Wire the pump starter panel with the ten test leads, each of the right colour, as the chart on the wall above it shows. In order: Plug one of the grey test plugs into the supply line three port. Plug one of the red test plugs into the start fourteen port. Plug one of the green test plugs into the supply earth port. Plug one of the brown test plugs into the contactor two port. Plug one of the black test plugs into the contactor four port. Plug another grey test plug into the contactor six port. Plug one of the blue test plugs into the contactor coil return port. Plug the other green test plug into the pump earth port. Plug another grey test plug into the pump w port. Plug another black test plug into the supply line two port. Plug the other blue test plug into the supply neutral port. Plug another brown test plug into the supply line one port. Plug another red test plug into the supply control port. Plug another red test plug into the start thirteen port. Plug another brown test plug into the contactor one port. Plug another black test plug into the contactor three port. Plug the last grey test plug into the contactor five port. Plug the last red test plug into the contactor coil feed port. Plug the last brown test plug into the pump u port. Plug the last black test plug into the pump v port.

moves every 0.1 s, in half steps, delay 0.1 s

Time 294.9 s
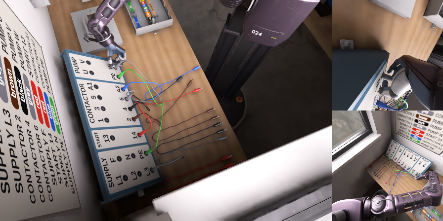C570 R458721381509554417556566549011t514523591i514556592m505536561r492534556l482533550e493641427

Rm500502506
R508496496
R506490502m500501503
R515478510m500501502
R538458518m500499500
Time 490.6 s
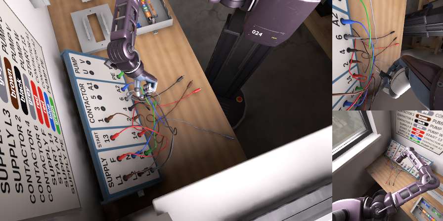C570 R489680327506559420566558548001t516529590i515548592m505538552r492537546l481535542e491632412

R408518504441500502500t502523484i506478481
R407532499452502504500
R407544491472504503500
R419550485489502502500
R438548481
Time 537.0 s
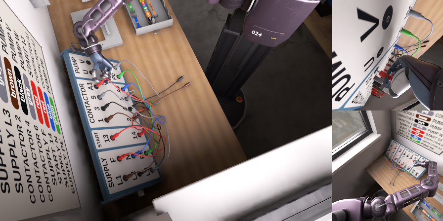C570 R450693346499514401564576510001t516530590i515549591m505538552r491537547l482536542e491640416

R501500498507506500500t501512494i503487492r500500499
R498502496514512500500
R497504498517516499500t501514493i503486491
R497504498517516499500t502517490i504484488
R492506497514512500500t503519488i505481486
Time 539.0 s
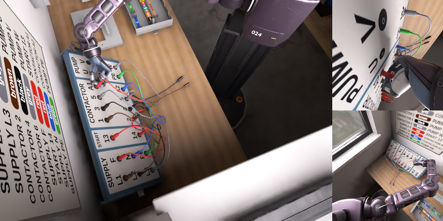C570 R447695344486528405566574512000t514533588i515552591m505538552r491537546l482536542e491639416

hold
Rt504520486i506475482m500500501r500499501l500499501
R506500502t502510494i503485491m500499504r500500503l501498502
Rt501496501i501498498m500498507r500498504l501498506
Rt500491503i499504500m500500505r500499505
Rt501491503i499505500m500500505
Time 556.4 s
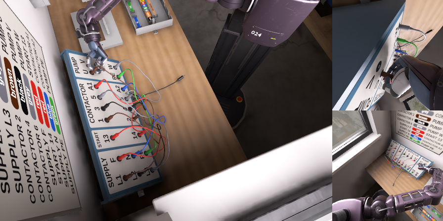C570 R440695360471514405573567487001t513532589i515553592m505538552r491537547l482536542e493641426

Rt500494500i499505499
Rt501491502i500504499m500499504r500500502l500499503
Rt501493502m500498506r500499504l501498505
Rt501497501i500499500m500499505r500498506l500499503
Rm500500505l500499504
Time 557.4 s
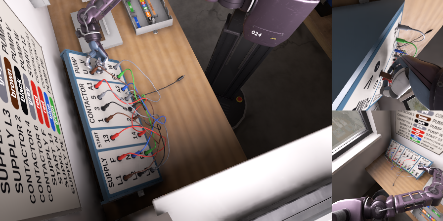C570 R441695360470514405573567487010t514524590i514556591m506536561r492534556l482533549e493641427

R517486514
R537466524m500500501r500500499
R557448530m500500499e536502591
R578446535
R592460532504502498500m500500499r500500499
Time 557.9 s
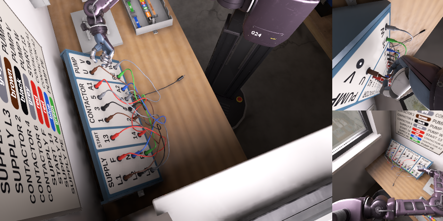C570 R449688366470514406573567487010t514524590i514555591m505536564r492533557l482532550e498643441

R589486518511512483500
R578512506521522468500
R564528497528526458500r500501499
R557532494529528457500
R553532492529528457500
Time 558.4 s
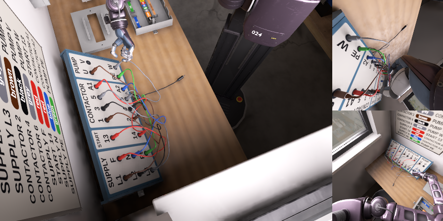C570 R469690370461538417585550483010t514524590i514555591m505536563r492534556l482532550e507635455

R552530491529530457500
R549530491530528455500
R547528490530528455500e483486475
R546526492531528456500
R546524492531526456500
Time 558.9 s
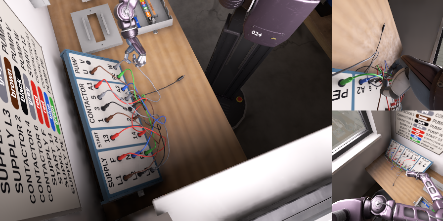C570 R479697369462569438593525471010t514524590i514555591m505536563r492534556l482532550e504629451

R548524493531526456500
R549522491531526456500
R550520493533524457500
R552518494534524455500
R553516496535524458500
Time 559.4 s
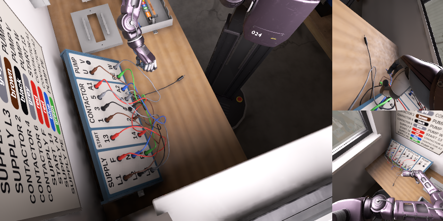C570 R492704368483593467589501455010t514524590i514555591m505536563r492534556l482532550e500628444

R555516496535524458500
R559514498536522459500
R560514499538522458500
R562514500538522460500
R564518501540522462500
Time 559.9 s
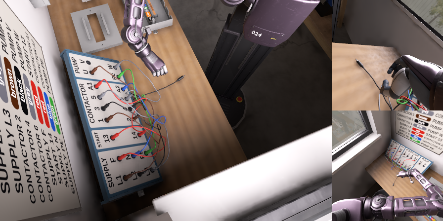C570 R507708369514599498576488436010t514524590i514555591m505536563r492534556l482532550e496631436

R563524503540522462500
R560534504538522465500
R548552503529518474500
R534562503520512484500
R518544502510504492500
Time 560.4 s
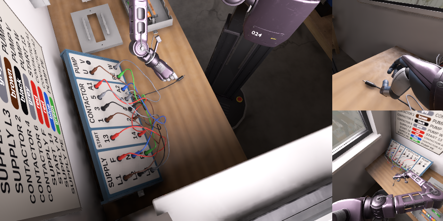C570 R521717371543588522560491420010t514524590i514555591m505536563r492534556l482532550e493639429

hold
R503500499500500500500
hold
hold
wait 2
R498502499
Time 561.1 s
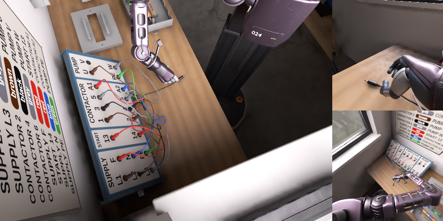C570 R523721371545586524559492419010t514524590i514555591m505536563r492534556l482532550e493642427

hold
hold
hold
R522524510500496500500
R540550519500494500500
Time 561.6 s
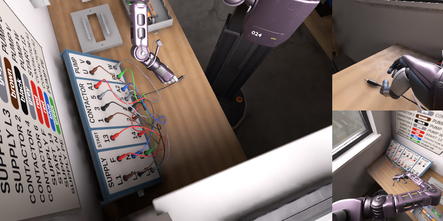C570 R522721371545586524559492420010t514524590i514555591m505536563r492534556l482532550e493642426

R544564520
R535558516500498500500
R522548510
R511536505
R504520501
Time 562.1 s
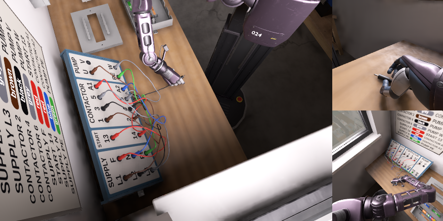C570 R531735376545586525561491421010t514524590i514555591m505536563r492534556l482532550e493649423

R503508499
hold
Rt501505500i501495500
hold
Rt500504500
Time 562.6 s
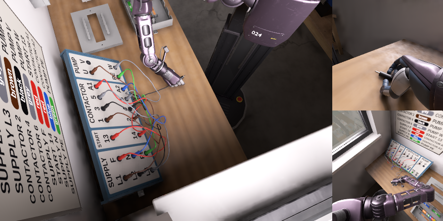C570 R531737376544586525561491421006t514526590i515553591m505536563r492534556l482532550e493651422

Ri500495500
Rt500497500i499500500
Rt501507496i502491495m500500498r500500499l500501499
Rt502518490i504482488m500500497r500500497l500500498
Rt503524484i505478483
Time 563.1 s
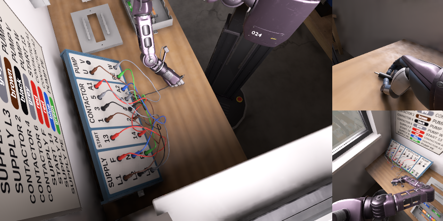C570 R531737376544586525561491421002t515528590i516549591m505536561r492534554l482533549e493651422

Rm500500497l501500498
Rt503522486i504479485m500500497r500500498l501501498
Rt503517490i504483489r500500498
Rt502513493i503486492m500500497r500500498l500500498
Rt501510495i502489494r500500498l500500498
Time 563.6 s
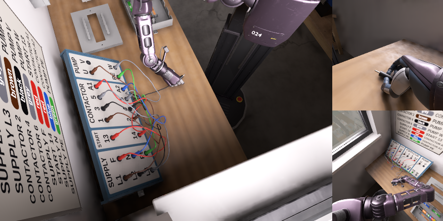C570 R531737376544586525561491421000t515529590i515548591m505536557r492534551l483533546e493651422

Rm500500497r500500498
Rr500500498l500500498
R501488498
R500464500t501511494m500501499r500501498l500501499
R496436499496494502500
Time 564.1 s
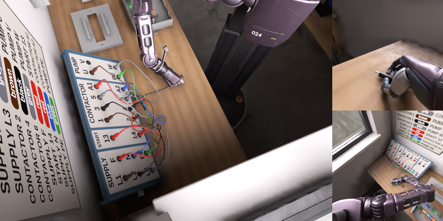C570 R530734376544586525561491421001t515529590i516548592m505537554r492534548l482533544e493649423

R489418502486480507500
R483414501474468514500t502512494i502488493m500501499r499501499l500501499
R479420503467460517500t502513493i502487492
R476430503466458516500t502516491i503484490
R472438503462456513500t502518488i504482487r500501500
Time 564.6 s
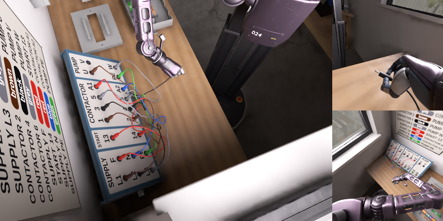C570 R526716376531594517578485439002t515529590i515548592m505538553r491535547l482535543e494638430

R471444505460458514500e511474531
R468448505458462513500t502516490i503484489
R467452507456464512500t501511494i502488493r500501499
R464454507455464511500i502489493
R462456506455466511500
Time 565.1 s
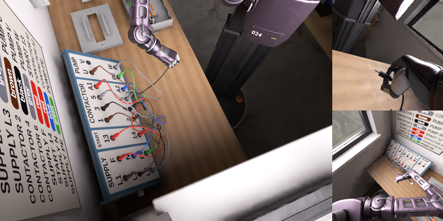C570 R516702377518598487596480480002t515529590i516548592m505538553r491537547l482535542e497630439

R458458506452470511500
R455462506450472510500
R452462507447476511500
R450464507445480511500
R447466508443484513500
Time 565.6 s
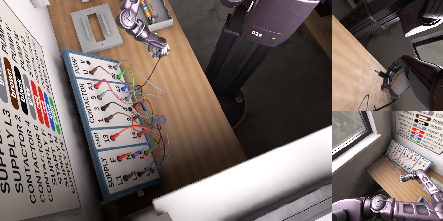C570 R506692377516587453599486508002t515529590i516548592m505538553r491537546l482535542e501627445

R444468509445490514500e516510527
R442470507446496517500e516516527
R441472506445502519500
R439474505447508522500
R437476504449512526500t501513492i502487491
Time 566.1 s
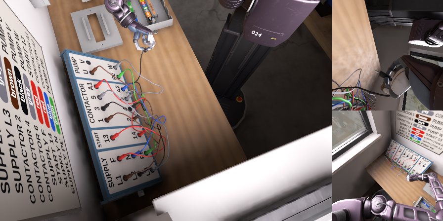C570 R491684378509557419599505515002t515529590i516548592m505538553r491537546l482535542e505629452

R438480502452516528500t502516490i503484489
R437486501455520532500t502518489i503482487
R435490497458524535500t503520487i505481486
R432494498461526537500t503522485i505479483
R428500496465526539500t503523484i505478482
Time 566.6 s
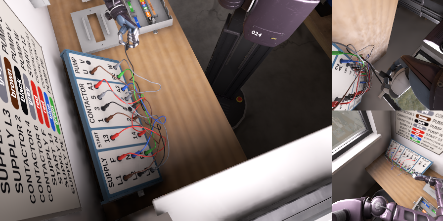C570 R473679379484521403594533492001t515529590i515548591m505538553r491537546l482535542e508634457

R423508493468526541500e499548497
R417518488472524542500e491556485
R415530484479522536500e475550465
R414542481488514521500e456536435
R425544479e449520418
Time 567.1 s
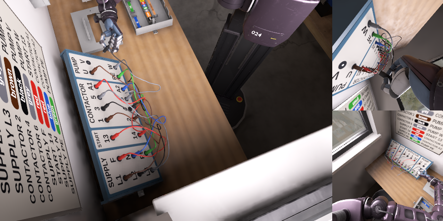C570 R452682377464488407575555464001t515529590i516548592m505538553r491537546l482535542e507645455

R449532483501502503500
R472518491
R484506499503500499500e477476456
R487508498503500499500t503520487i505480485e465458436
R491516492t502516490i504484489m500500499r500500499l500501499e469468434
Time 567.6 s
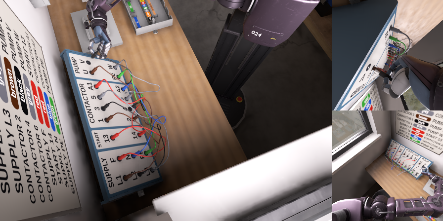C570 R441688375463488408574556463001t515529590i516548592m505538553r491537546l482535542e498646440

R496514488t501511494i502488493
Rt501510494i503489493
Ri502489493l500500501
hold
hold
